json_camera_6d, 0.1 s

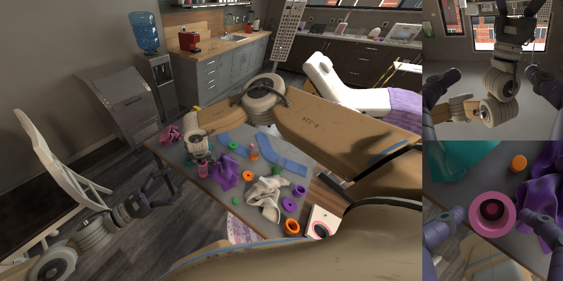R -42 108 682, 1 44 90, 100 4 -4, 57, tips 0 -38 146, 0 36 146. L -125 130 470, 75 -48 46, -67 -54 51, 70, tips 0 44 146, 0 -43 147. Base. Head -22 46. Camera 1511, 0 -69 -72
{"right": {"position": [-0.042, 0.108, 0.682], "rotation": [0.054, -0.898, 0.437, 0.998, 0.042, -0.037], "gripper": 0.057, "thumb": [0.000, -0.038, 0.146], "index": [0.000, 0.036, 0.146]}, "left": {"position": [-0.125, 0.130, 0.470], "rotation": [-0.002, 0.691, 0.723, -0.666, -0.540, 0.514], "gripper": 0.070, "thumb": [0.000, 0.044, 0.146], "index": [0.000, -0.043, 0.147]}, "base": [0.000, 0.000, 0.000], "head": [-0.385, 0.801]}

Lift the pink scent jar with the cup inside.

{"right": {"position": [-0.042, 0.115, 0.690], "rotation": [0.054, -0.898, 0.437, 0.998, 0.042, -0.037], "gripper": 0.057, "thumb": [0.000, -0.037, 0.147], "index": [0.000, 0.036, 0.146]}, "left": {"position": [-0.125, 0.130, 0.470], "rotation": [-0.003, 0.692, 0.722, -0.666, -0.540, 0.514], "gripper": 0.070, "thumb": [0.000, 0.044, 0.147], "index": [0.000, -0.043, 0.147]}, "base": [0.000, 0.000, 0.000], "head": [-0.384, 0.801]}
